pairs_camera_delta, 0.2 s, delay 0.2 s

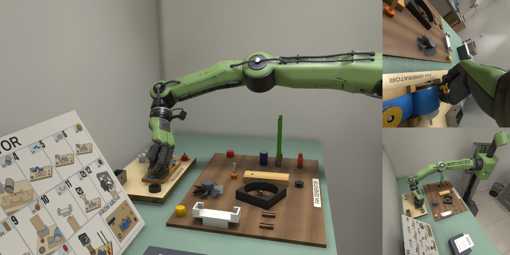R -102 113 984, -38 92 8, 38 23 -89, 20, tips 15 28 124, 24 63 126, 7 63 126, -10 40 66. Base. Camera 428, -3 -96 -27

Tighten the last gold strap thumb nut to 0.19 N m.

position x=-1 y=+0 z=+0 rotation rx=+3.8 ry=+21.4 rz=-7.6 grip=-19 thumb thumb_x=+3 thumb_y=+27 thumb_z=-9 index index_x=-2 index_y=-14 index_z=-5 middle middle_x=-1 middle_y=-11 middle_z=-6 ring ring_x=+0 ring_y=+0 ring_z=-5 | base forward=+0 left=+0 turn_left=+0.0
